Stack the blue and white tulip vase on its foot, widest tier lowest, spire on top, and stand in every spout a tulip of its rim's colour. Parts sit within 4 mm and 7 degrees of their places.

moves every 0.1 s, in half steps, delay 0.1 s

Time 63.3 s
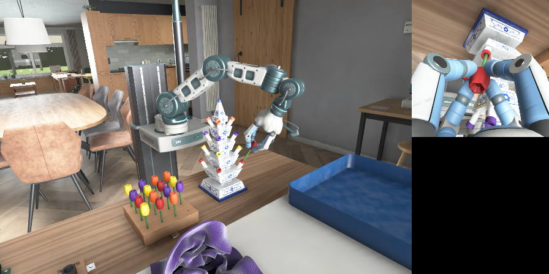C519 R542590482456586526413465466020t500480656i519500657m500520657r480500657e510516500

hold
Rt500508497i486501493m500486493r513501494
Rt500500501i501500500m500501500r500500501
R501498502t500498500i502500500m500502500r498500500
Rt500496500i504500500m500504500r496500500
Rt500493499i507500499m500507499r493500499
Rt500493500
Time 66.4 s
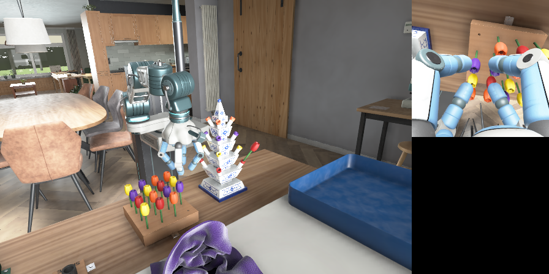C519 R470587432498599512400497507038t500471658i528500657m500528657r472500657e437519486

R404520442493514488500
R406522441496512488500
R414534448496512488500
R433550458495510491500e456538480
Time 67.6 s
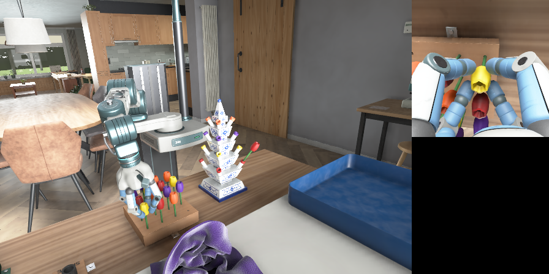C519 R446612417510599506402509519023t500480658i522500658m500522658r479500658e422532480

Rt500500499m500499499r505500500
Rt500507497i491500496m500492496r507500497
R500494500t500515494i481500491m500483491r515500492
R500484500t500516492i478500489m500479489r518500489
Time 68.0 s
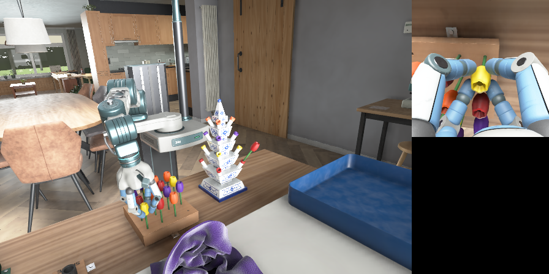C519 R446612417510599507402509519021t500481658i522500658m500521658r481500658e422532480

R500470500t500515493
R501454502t500514493
R500428500
R503408501
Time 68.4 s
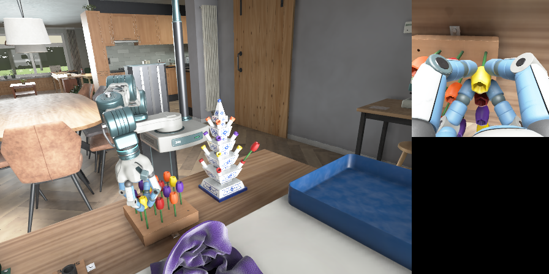C519 R446602417510599506402509519020t500481658i521500658m500520657r481500657e422526481

R509398504502498499500
R517398511503496501500t500516492i477500488m500477488r520500489
R532402522501496502500t500517491i474500486m501475486r522500487
R548410531501494502500t500519490i472500484m501472484r525500485
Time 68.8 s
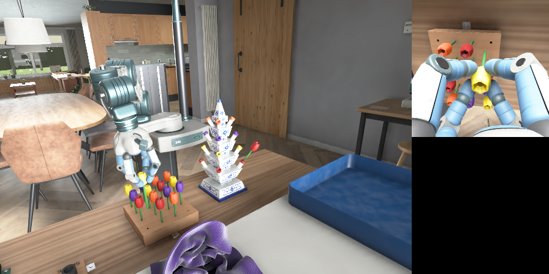C519 R449584418510599507402509517020t500481658i521500658m500520657r482500657e424515481

R565424543501490502500
R578442549502488504500e546458523
R589460557502488504500m501473484
R593474562502486504500
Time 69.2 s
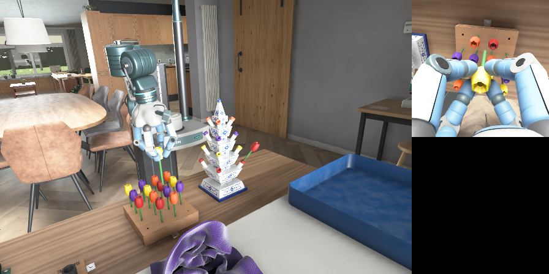C519 R465568429507599507401507510019t500481658i521500657m500520657r482500657e434502487

R597484564503486505500t500516492i475500487m501476487r521500488
R597488564503486505500t500514494i480500490m501480490r517500491
R599488563504486507500m501480490
R599490563505486509500t500514493m501480490
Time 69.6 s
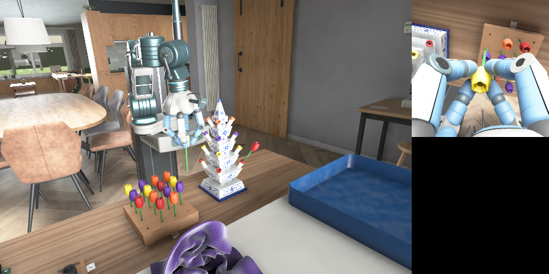C519 R485565442502600509400502500020t500481658i521500658m500520658r481500657e444499493

R602492564505486513500m501480490
R602494564506484515500
R599494563507484517500
R601496562508486519500
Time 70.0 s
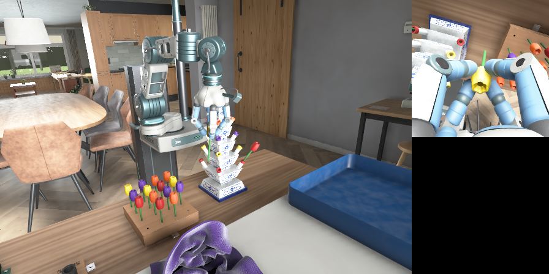C519 R505563455491599513401492489020t500481658i521500658m500520658r481500657e461497495

R602498564509486522500m501480490
R602498566509486525500m501480490
R604498565509484525500t500515493i478500489m501478489r519500490
R604498565509484527500t500516492i475500487m501476487r521500488
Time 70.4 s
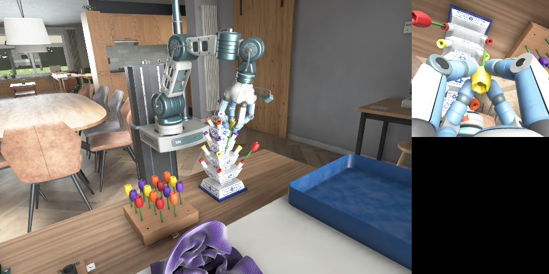C519 R525563468473595517405477478020t500481658i521500658m500520658r481500657e486497500

R604500565509484527500t500515493i478500489m501478489r519500490
R599504563508484528500t500516491i475500486m501476487r521500488
R566516549507488521500t500518490i473500484m501474485r523500486
R533526532505492513500t500519490i472500484m501472484r525500486
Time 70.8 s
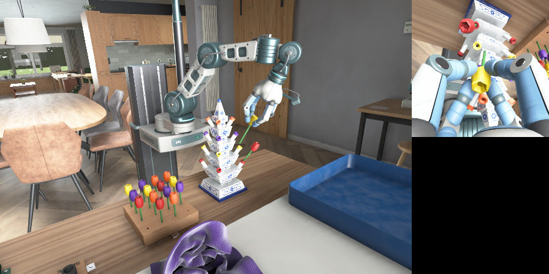C519 R544564481455587520413463467020t500481657i521500658m500520658r482500657e510507504

R510518515m502472484
R503506505t500514493i479500489m502479489r517500491
Rt500513494m502480490
Rm502480490
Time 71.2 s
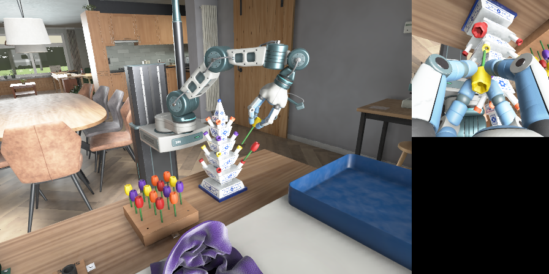C519 R545566483453586520415461465020t500481658i521500658m500520658r481500657e513508504

Rm502480490
Rm502480489
R500502500m502480489
R495508498498500501500m502480489
R488516499498498501500m502480490
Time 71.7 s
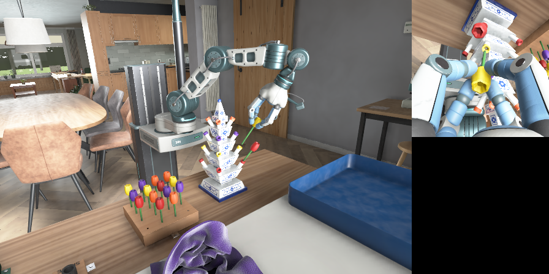C519 R545566482453586520415461465020t500481658i521500658m500520657r481500657e512508504

R483524502498498501500m502480490
R480530506497498499500m502480490
R480532508496498500500m502480489
R481528508t500515493i478500488m502478489r519500490
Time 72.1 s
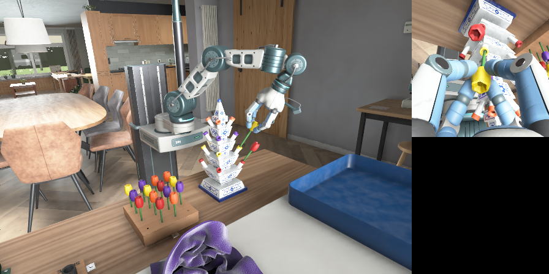C519 R541572483452586517415460465020t500481658i521500658m500520658r481500657e508507503

R488518504t500514494i479500489m502480490r517500491
R496506500500500500500m502480490
R500500500m502480489
Rm502480489
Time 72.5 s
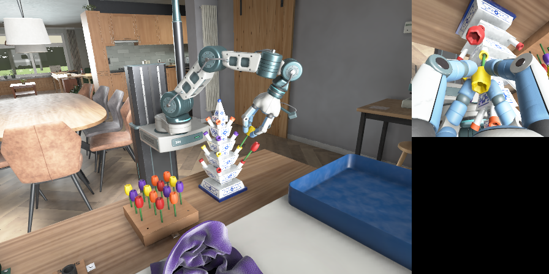C519 R539575484452586516416459465020t500481658i521500658m500520658r481500657e507508502

Rm502480490
Rm502480490
Rt500510495i484500492m502485492r513500493
Rt500504499i494500498m501495498r505500498
Rt500499500i501500500m500501500r499500500
Rt500497500i503500500m500503500r497500500
Rt500495500i505500500m500505500r495500500
Rt500490499i508500499m500509499r491500500
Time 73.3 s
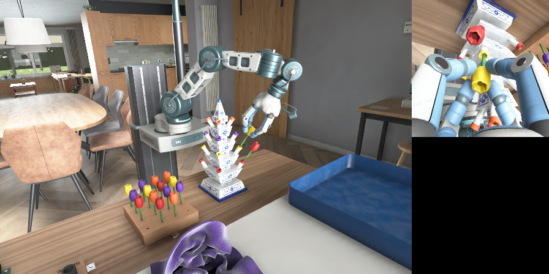C519 R539575484452586516416459465025t500478658i524500658m500523658r479500657e507508502

Rt500493499i505500499m500505499r493500500
Rt500497499i502500499r496500500
hold
R502498499
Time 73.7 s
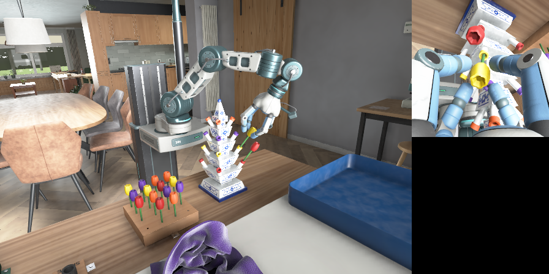C519 R539575484452586516416459465038t500471657i529500657m500529657r472500657e507508502

R504494498
R513476495501502493500
R519460490503506485500
R504464469501512477500
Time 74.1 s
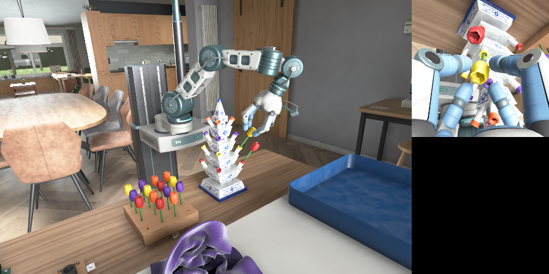C519 R542570483457588518413464466038t500471657i529500657m500529657r472500657e507505504

R480484445499518476500
R451510424495522478500
R433530420492522481500
R422538426490520485500
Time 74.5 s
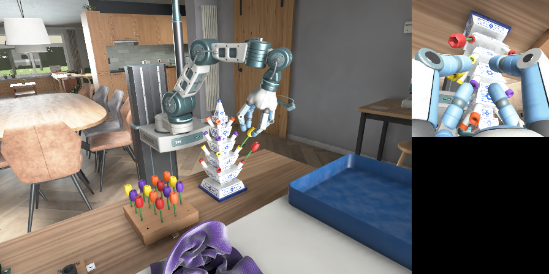C519 R535572469473594520405477480038t500471657i529500657m500529657r472500657e495501499

R417536433488520486500
R417534444487520489500
R415534454487518489500e403516497
R408534463486516491500e414498516
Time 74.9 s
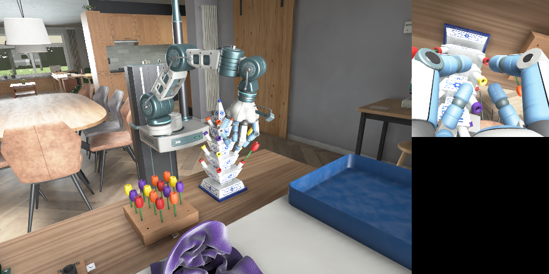C519 R518579457484598515401485495038t500471657i529500657m500529657r472500657e473505493

R398534465483516493500
R392534471481516494500
R389532477482516496500
R386530485483514498500
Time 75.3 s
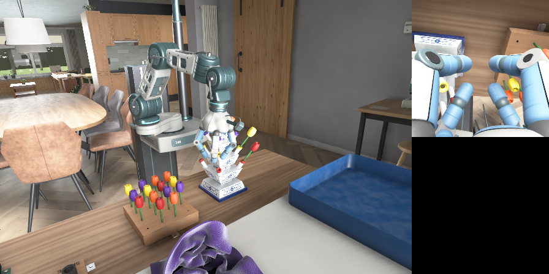C519 R496586450490599504401489508038t500471657i529500657m500529657r472500657e456501499

R388528493484512499500
R397536498486512499500
R413552498488510499500
R440568498491506500500
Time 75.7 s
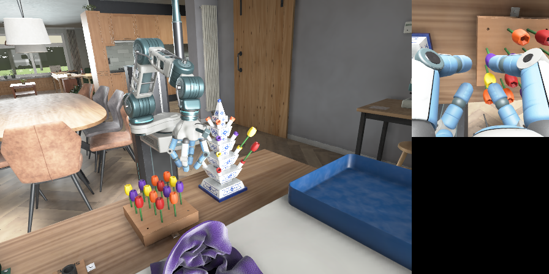C519 R475595449491599495402492517038t500471657i529500657m500529657r472500657e443498505

R470576498
R489574497t500504500i496500500m500496500r505500500e508530480
R496564497
R497544499t500504500i496500500r505500500
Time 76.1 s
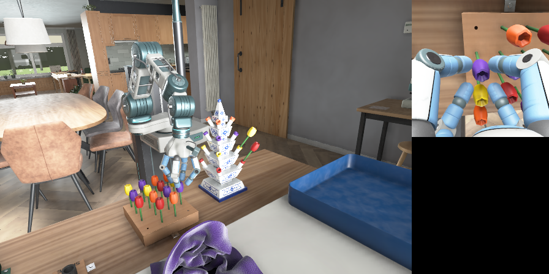C519 R471610449490599493402491518033t500474657i526500657m500526657r475500657e444503501

R500520500t500504500i496500500m500496500r505500500
Rt500504500i496500500r505500500
Rt500504500i496500500m500496500r505500500
Rt500504500i496500500m500496500r505500500
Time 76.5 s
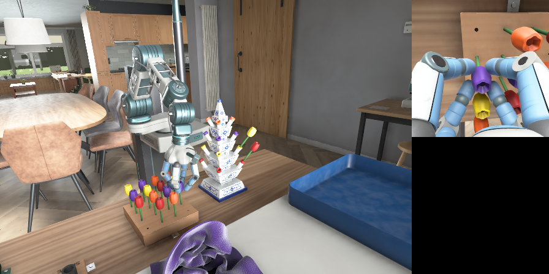C519 R470612449490599493402492518024t500479658i522500658m500522657r480500658e445503500

Rt500499500i501500500r500500499
R500500500t500504498i494500497m500495498r507500497
Rt500511494i483500491m500485492r517500491
R501500497t500517491i474500486m500477486r526500485
Rt500517491i474500485m500476486r527500484
R502500499r526500485
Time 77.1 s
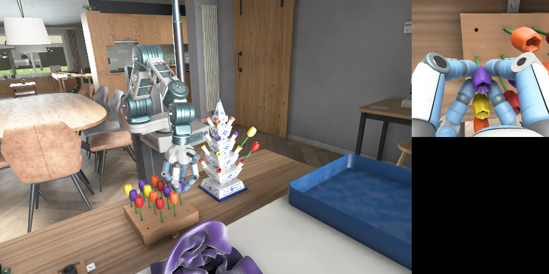C519 R471612448490599493402492518020t500481656i521500657m500520656r481500657e445504500

Rt500516492
hold
hold
R500494500
R500484500
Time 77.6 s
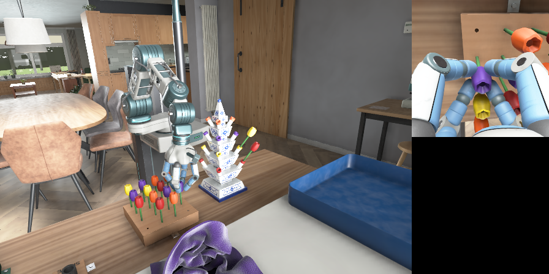C519 R471612448490599493402492518020t500481656i521500657m500520656r482500657e445503500

R500470500
R500454500
R501430497
R507410492500496500500
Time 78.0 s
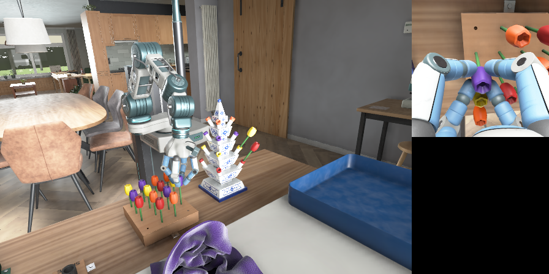C519 R471602448490599493402492518020t500481656i521500657m500520656r482500657e442500503

R529412473502484499500
R555426453505472497500
R571440438508464498500
R574444434507460496500
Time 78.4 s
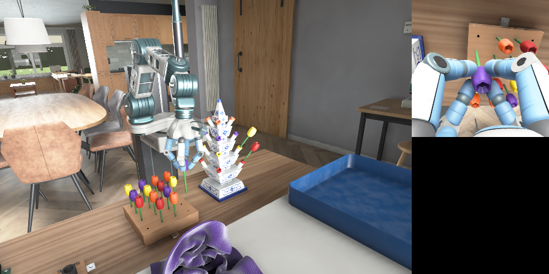C519 R480586440493600494400493501020t500481656i521500657m500520656r482500657e446499500

R575444436505458497500
R576446438504458495500
R578448446504460495500
R579450456505460497500
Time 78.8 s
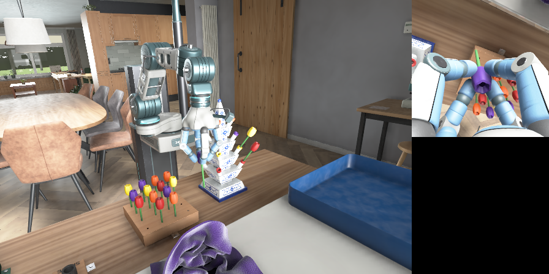C519 R496575427498600497404497472020t500481656i521500657m500520656r482500657e458504489

R582452471504460498500
R586456484504460498500
R581460496502464499500
R575466506502466499500e585486507
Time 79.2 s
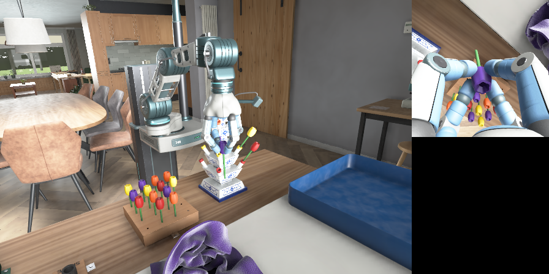C519 R512565423500600500416500446020t500481656i521500657m500520656r482500657e474507484

R574470516500468500500e585480523
R572474525500470500500e584484535
R571476533500470500500e569494532
R572474543500468500500e551504523
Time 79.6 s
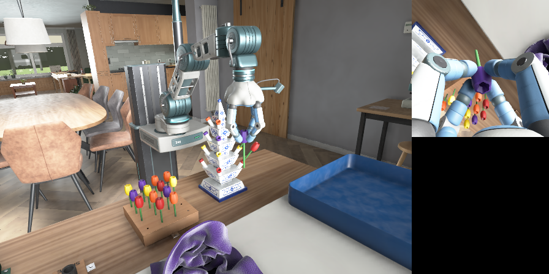C519 R528559428500600500430500429020t500481656i521500657m500520656r482500657e491505489

R573470549501464502500e542508516
R569470559503460505500e542510516
R563474568503460510500e542506521
R546478575504462512500e532500526
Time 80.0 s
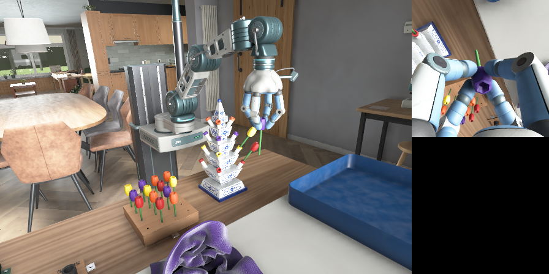C519 R542553440496600501452499412020t500481656i521500657m500520656r482500657e500506492

R530480579507462512500
R517484584507464514500
R506486589509466518500
R494488591508466520500
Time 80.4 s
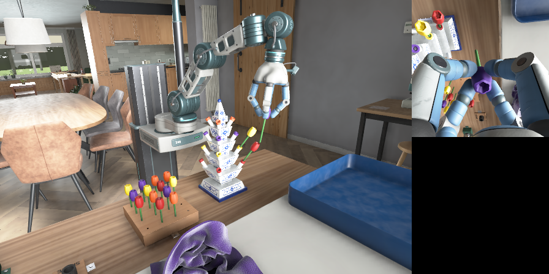C519 R546550454487599502473499404020t500481656i521500657m500520656r482500657e503504497

R488490592509466522500
R484492594509466522500
R484494594509468522500
R482504577508474520500
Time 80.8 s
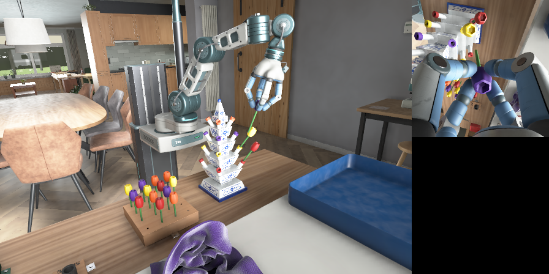C519 R543547476469595502501503400020t500481656i521500657m500520656r482500657e503498509

R482520552507484517500
R486522525504492512500t500515492i475499486m500476486r526499485
R493512508
hold
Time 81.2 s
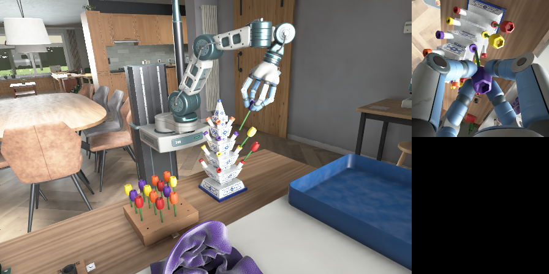C519 R540550483461592501509505401020t500481656i521500657m500520656r482500657e502497512

Ri475499486r526499485
Ri475499486r526499485
R498502501i475499486r526499485
R494510501501500502500i475499486r526499485
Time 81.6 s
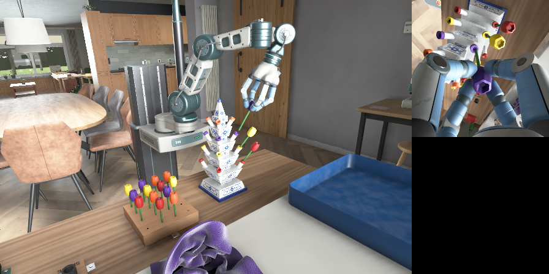C519 R540550483461592502508506401020t500481656i521500657m500520656r482500657e502497512

R489520501502500504500i475499486r526499485
R488530502501500506500i475499486r526499485
R488536504501500506500i475499486r526499485
R488536504501500506500i475498486r526499485
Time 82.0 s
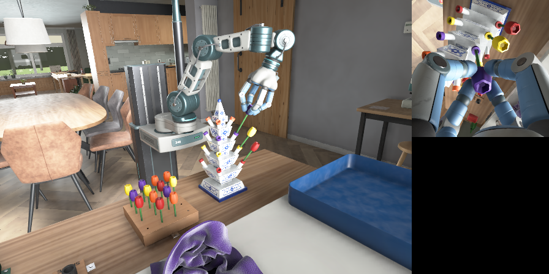C519 R538556484458591502508507401020t500481656i521500657m500520656r482500657e502498510

R489530501501500506500i475498486r526498485
R494518501i475498486r526498485
Ri475498486r526498485
Ri475498486r526498485
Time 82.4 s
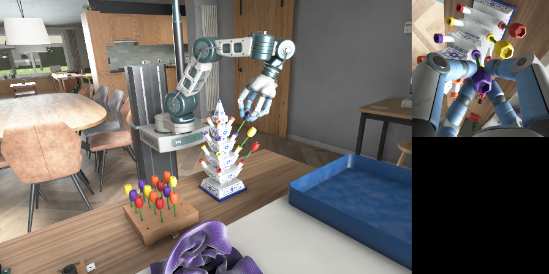C519 R536560484455589503508507401020t500481656i521500657m500520656r482500657e502499508

Ri475498486r526498485
Rt500514493i477498487m500478487r523498486
Rt500506497i489499495m500490495r511499495
Rt500499500i501500500m500501500r499500500
Rt500497500i503500500m500503500r497500500
Rt500496500i504500500m500504500r496500500
Rt500494500i506500500m500506500r492500500
hold
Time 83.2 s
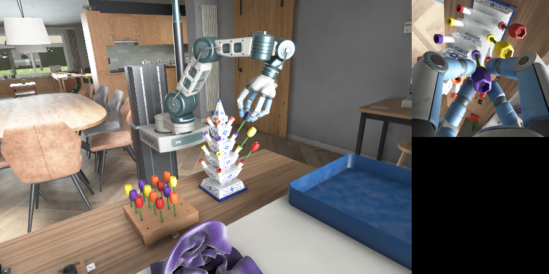C519 R536560484455589503508507401028t500477656i525500657m500524657r478500657e502499508

Rt500496501i503500500m500503501
Rm500502501
R502498499
R502496499
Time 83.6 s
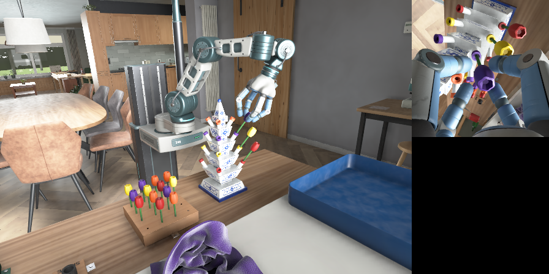C519 R536560484455589503508507401037t500472657i528500657m500528658r472500657e502499508

R508482498502500495500
R519462497501502486500
R506454481503504476500
R478462458505506470500
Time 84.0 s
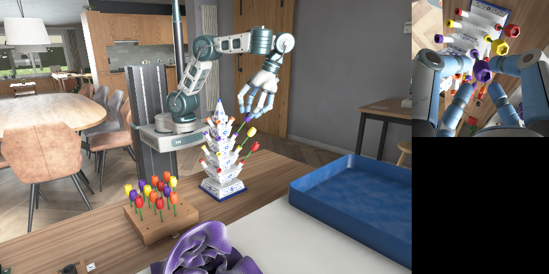C519 R539554483464593505508508401037t500472657i528500657m500528658r472500657e500496511

R440484437507510471500
R417504428508512473500
R407518434507512474500
R400524439503512476500
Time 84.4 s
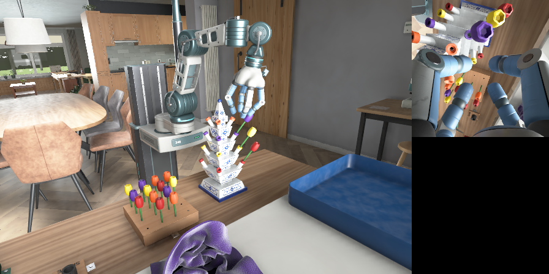C519 R524554470484598512502512401037t500472657i528500657m500528658r472500657e483491509

R410524453501510481500e398496470
R426522467499508485500e399500467
R439522478498506488500
R439524482497506490500
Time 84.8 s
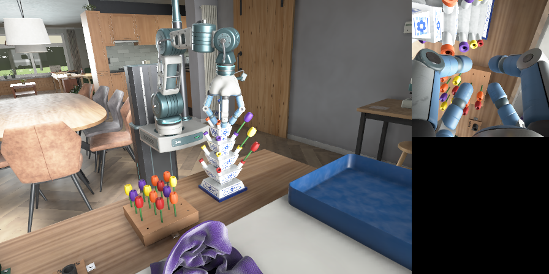C519 R509559462496599512497512401037t500472657i528500657m500528658r472500657e463490504

R420532481496508488500
R401540480493508486500
R390546483488510486500
R392548491487510489500
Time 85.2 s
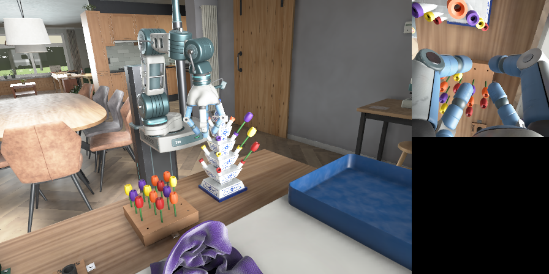C519 R490567458505600507492507401037t500472657i528500657m500528658r472500657e445489510

R395552499486508491500
R394554504486508494500
R396556512486508494500
R398558517485508497500
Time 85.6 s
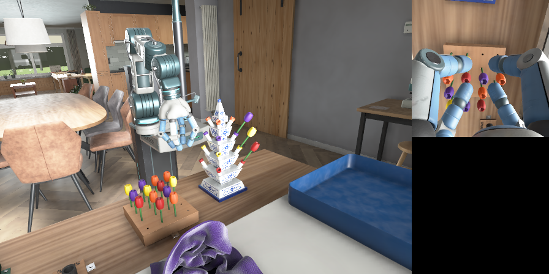C519 R468578458511599497487498401037t500472657i528500657m500528658r472500657e431487520

R400560521483508498500
R406564522484506499500
R423572520487506500500
R444578514491504500500e480504488
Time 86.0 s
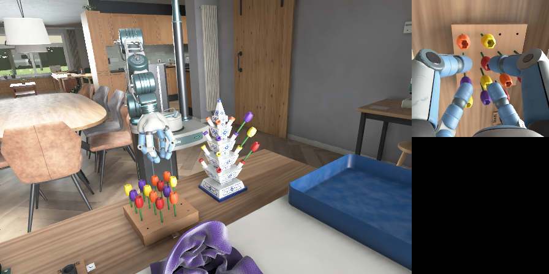C519 R449592462512598485482488402037t500472657i528500657m500528658r472500657e423487528

R471582504e490508460
R490580498t500505500i496500500m500495500r505500500e502516443
R502570495498500501500
R504556495t500505500m500495500r505500500
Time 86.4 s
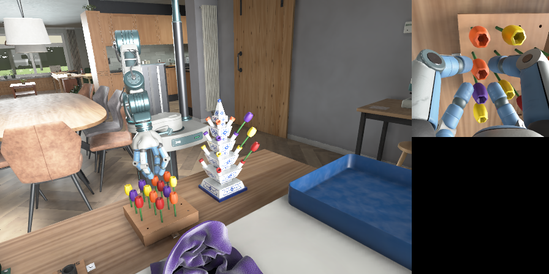C519 R446608462512598483481486403031t500475658i526500657m500525658r475500657e423489518

R502532499t500505500i496500500m500495500r505500500
R501512497t500505500i496500500m500495500r505500500
Rt500505500i496500501m500495500r505500500
Rt500499500i496500501m500500499r500500499
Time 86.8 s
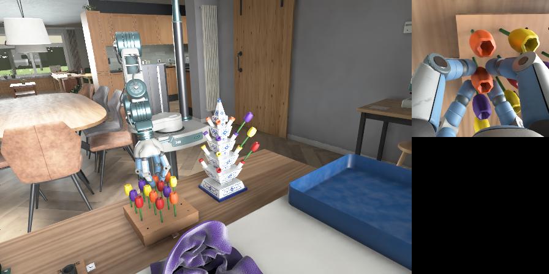C519 R446612462512598483481485403023t500480658i522500658m500522659r479500658e424491514

Rt500504497i495500497m500492496r506500497
R500496500t500512494i485500492m500482491r516500492
R500490500t500517491i478500487m500475486r524500487
R500478500t500513494i483500491m500480490r519500491
